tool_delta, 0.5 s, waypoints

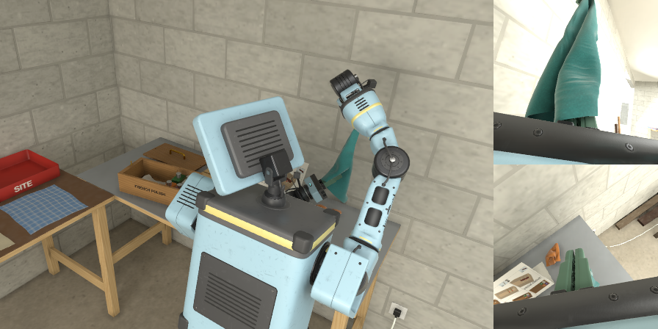R 442 515 1303, 53 76 37, 54 3 -84, 2. L 385 724 1280, 82 -56 11, 13 0 -99, 2. Base. Camera 1137, 3 48 88, 100 -6 0

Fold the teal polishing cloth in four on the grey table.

R495543528486472518501 L520499476490458497501 B500500500
